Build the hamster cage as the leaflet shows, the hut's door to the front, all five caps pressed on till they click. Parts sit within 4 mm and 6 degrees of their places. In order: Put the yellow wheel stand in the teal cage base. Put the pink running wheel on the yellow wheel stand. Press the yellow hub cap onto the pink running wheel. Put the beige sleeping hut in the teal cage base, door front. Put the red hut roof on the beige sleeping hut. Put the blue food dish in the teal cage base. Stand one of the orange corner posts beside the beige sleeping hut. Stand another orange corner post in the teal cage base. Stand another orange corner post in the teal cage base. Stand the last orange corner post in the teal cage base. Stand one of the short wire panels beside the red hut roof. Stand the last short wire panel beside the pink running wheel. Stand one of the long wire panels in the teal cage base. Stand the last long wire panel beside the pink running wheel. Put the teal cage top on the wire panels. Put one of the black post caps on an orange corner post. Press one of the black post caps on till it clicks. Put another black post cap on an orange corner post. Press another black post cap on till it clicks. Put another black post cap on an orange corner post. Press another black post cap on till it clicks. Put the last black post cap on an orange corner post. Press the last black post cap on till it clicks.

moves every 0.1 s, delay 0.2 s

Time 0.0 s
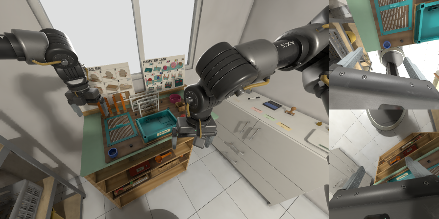C539 R524594309500600500400500494110e584510317 L416591348500600500600500506110e388508294

hold
B500500494
B500500480
R501500500 B500500462
L503499501 B500500446
R504500500 L505499501 B500500438
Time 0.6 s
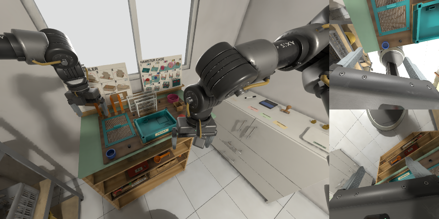C539 R524594309500600500400500494110e583510318 L417591348500600500600500506110e388508293

B500500438
B500500444
B500500459
L497500499 B500500477
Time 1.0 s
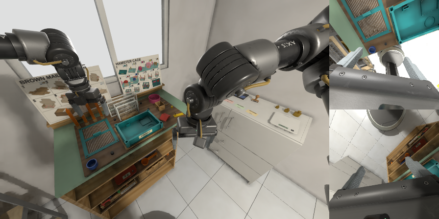C539 R524594309500600500400500494110e581510318 L417591348500600500600500506110e386508292

L497500499 B504500493
R497500500 L497500499 B513500501
B526500501
L499502504 B539500501
